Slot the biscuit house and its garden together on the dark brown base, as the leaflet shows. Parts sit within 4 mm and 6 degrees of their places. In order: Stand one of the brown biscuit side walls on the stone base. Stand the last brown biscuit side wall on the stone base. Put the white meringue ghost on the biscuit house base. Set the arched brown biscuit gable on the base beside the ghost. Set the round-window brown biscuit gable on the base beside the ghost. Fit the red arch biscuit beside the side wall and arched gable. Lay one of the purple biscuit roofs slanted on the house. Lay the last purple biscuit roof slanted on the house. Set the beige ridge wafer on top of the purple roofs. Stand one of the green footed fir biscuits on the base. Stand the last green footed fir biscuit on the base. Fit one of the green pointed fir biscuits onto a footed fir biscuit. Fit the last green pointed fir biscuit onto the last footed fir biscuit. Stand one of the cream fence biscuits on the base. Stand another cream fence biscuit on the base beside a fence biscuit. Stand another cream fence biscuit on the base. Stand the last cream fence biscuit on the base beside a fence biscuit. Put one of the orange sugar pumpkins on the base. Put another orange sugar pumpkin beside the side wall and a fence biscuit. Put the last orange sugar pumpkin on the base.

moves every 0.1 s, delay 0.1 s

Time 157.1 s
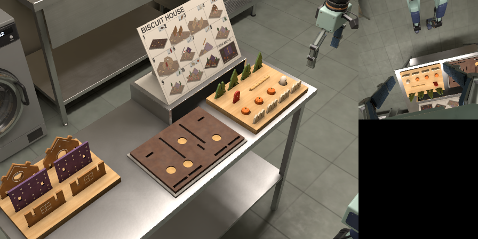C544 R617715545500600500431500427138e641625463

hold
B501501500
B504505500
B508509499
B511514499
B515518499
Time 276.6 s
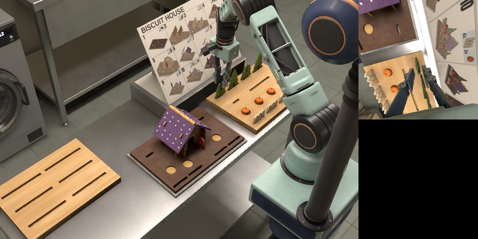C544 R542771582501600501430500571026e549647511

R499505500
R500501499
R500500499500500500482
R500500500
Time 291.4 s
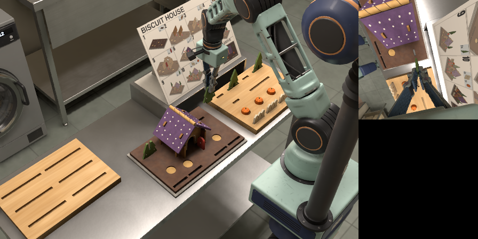C544 R527759558501600502431499572007e547633491

R489524486
R495517494
R499509499
R500505500
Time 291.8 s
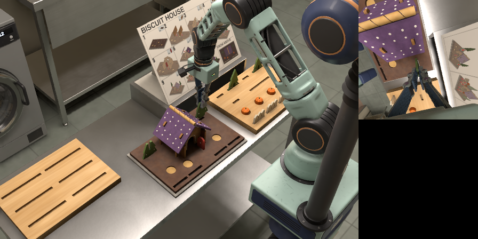C544 R521770551501600501431500573007e541636491

hold
hold
hold
hold
hold
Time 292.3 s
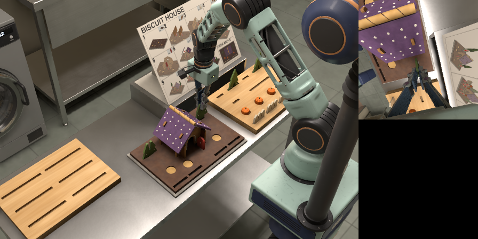C544 R521771551501600501431500573007e541637492

R500501500
R501502500501500501500
R501503500
R500503500
R499505500
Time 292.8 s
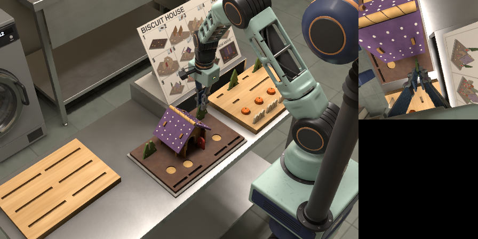C544 R522772551500600502431499573007e542637492

R500505500
R500505500
R500505500
R500504500
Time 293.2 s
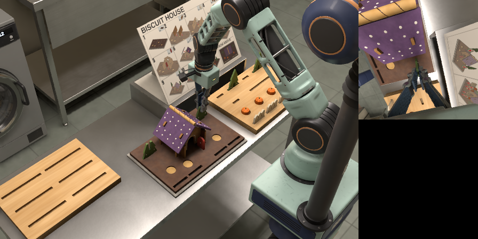C544 R522774551500600502431499573007e541638493

R500503500
hold
hold
R500500500500500500510
hold
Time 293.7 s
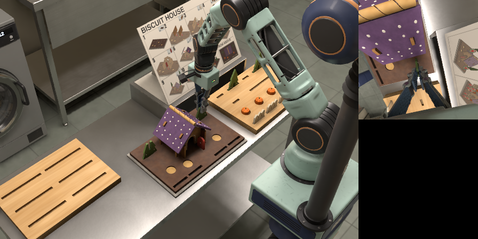C544 R522775551500600502431499573007e541639494

hold
hold
hold
hold
R500497500
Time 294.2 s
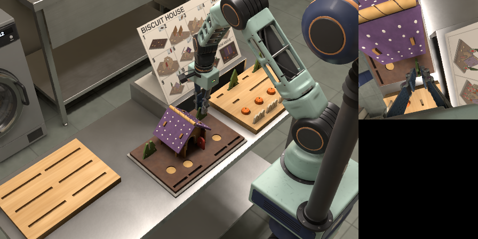C544 R522775551500600502431499573017e540639494

R500492500
R501484501
R502477503500500500509
R508473510
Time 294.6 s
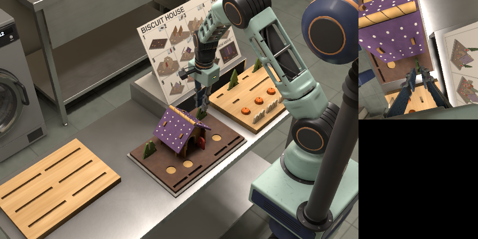C544 R522770551500600502431499573017e542637492

R515474520
R523479530
R527484536500499500500
R529488539
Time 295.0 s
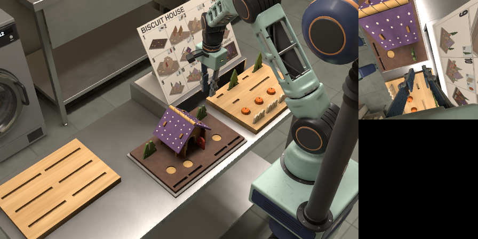C544 R529760561500600502431499573026e547633493

R530490540500499499500
R530490541
R529491540
R530493539500499500500
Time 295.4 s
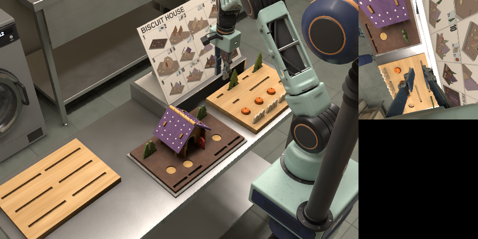C544 R542755579501600501430500572026e552637502

R529496538
R525504533
R519512525
R510514515
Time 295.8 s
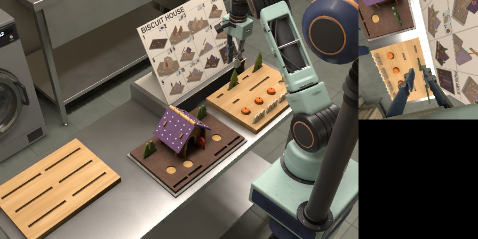C544 R554755594501600500429500571026e557644513

R503513506
R500509501
R500505500
hold
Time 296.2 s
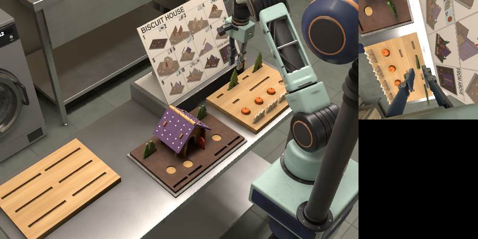C544 R555760597501600501429500571026e558648518

hold
hold
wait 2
R500508500
R500515500
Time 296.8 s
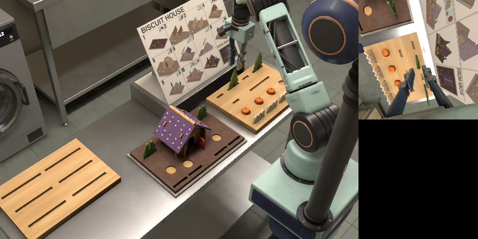C544 R555760597501600501429500571026e558648518

R500521500
R500520500
R500514500
R500507500
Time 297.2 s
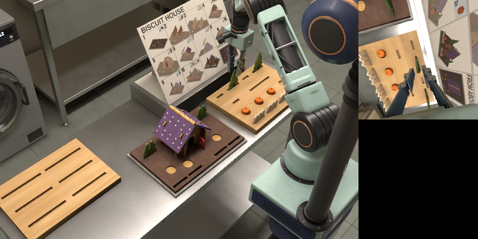C544 R555769596501600501429500571026e557652520

R500502500500500500500
hold
hold
R500499500500500500482
hold
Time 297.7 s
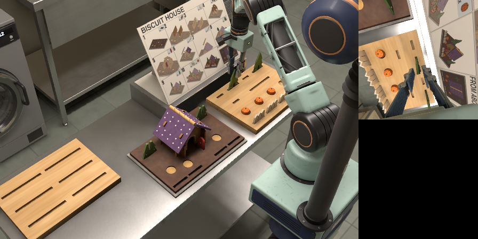C544 R555770596501600501429500571026e557653521

R500500500
hold
hold
hold
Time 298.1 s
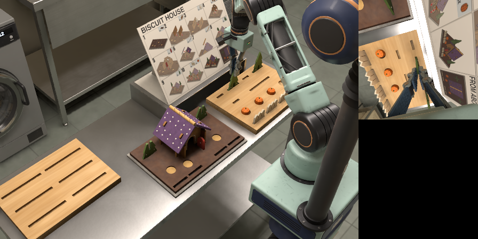C544 R555770596501600501429500571007e557653521

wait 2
R500496500
R500491500
R499481499
R498473497500498500500
R492465491500494500500
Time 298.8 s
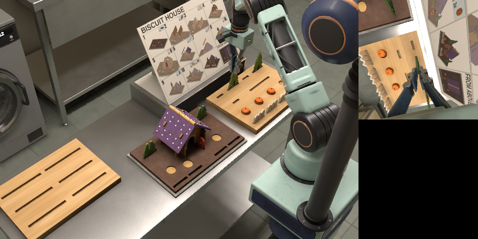C544 R555766596501600501429500571007e557651519

R485461483500490500500
R477463474500486499500
R472470468499483499500
R468476465499482500500
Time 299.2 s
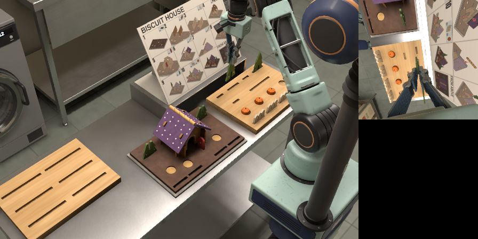C544 R549750589501600502420499560007e557640509

R467480463499481500500
R466484462499481500500
R466488463499482500500
R465489462499482500500
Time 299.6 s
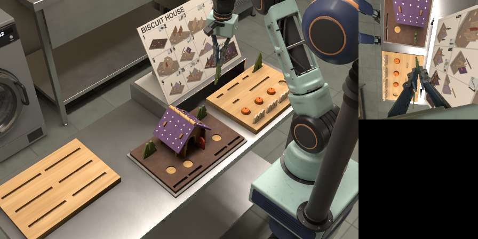C544 R535740573500600501406500535007e557630496

R465490461499482500500
R465490461499482500500
R466490462499482500500
R465491462499482500500
